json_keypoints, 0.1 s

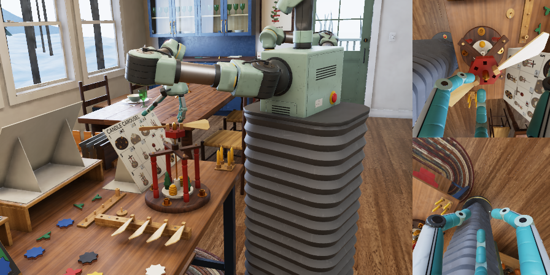R 389 -351 356, 0 0 -100, -90 -43 0, 44, tips 0 -30 146, 26 15 147, -26 15 147. L 378 275 331, 2 -1 -100, 64 77 1, 93, tips 0 118 121, 20 -11 147, -20 -11 147. Base. Camera -618 1187 672, 65 -70 -30, -74 -67 -3
{"right": {"points": [389.1, -351.4, 475.6, 417.5, -337.5, 355.5, 360.0, -364.8, 355.7], "thumb": [0.0, -29.7, 146.4], "index": [26.0, 14.8, 146.9], "middle": [-26.1, 14.8, 146.9]}, "left": {"points": [375.0, 276.4, 450.9, 413.9, 318.4, 331.2, 341.5, 231.8, 330.6], "thumb": [0.0, 118.2, 121.3], "index": [19.6, -11.1, 146.9], "middle": [-19.7, -11.1, 147.0]}, "base": [0.0, 0.0, 0.000]}

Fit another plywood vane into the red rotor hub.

{"right": {"points": [389.0, -351.1, 475.7, 417.5, -337.2, 355.6, 359.7, -364.7, 355.7], "thumb": [0.0, -30.3, 146.3], "index": [26.0, 14.5, 146.1], "middle": [-26.2, 14.8, 146.8]}, "left": {"points": [368.0, 318.7, 451.8, 418.3, 347.8, 332.5, 322.1, 287.5, 331.2], "thumb": [0.0, 118.2, 122.3], "index": [19.2, -10.4, 147.6], "middle": [-19.3, -10.4, 147.7]}, "base": [0.0, -0.2, 0.000]}
